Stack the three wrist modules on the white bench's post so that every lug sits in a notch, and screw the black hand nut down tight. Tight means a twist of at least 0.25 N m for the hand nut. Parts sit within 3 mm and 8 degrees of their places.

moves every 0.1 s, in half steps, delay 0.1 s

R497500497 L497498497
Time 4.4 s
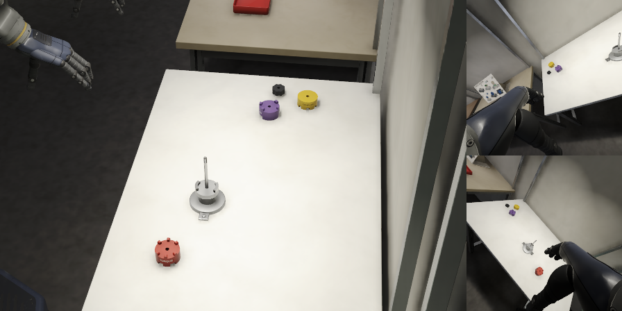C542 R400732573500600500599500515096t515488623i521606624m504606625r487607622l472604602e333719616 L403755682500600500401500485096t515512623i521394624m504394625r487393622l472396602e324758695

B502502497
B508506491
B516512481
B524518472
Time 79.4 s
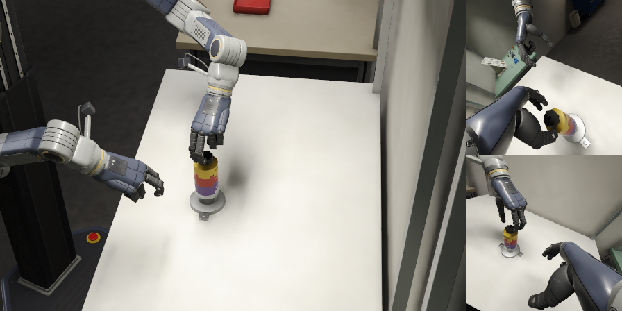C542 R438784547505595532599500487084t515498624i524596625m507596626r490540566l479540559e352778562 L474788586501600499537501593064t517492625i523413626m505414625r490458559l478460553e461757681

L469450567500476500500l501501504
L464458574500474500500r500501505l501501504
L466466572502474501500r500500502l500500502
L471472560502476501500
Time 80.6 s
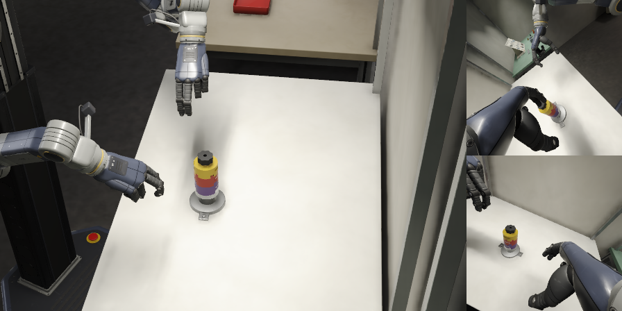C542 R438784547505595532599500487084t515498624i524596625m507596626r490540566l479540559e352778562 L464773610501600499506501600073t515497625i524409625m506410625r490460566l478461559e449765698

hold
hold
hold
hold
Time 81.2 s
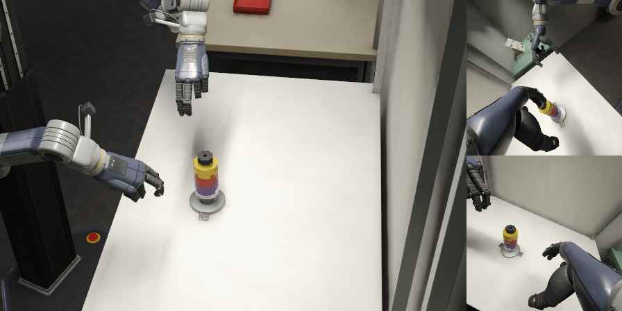C542 R438784547505595532599500487084t515498624i524596625m507596626r490540566l479540559e352778562 L464773610501600499506501600073t515497625i524409625m506410625r490460566l478461559e449765698

done
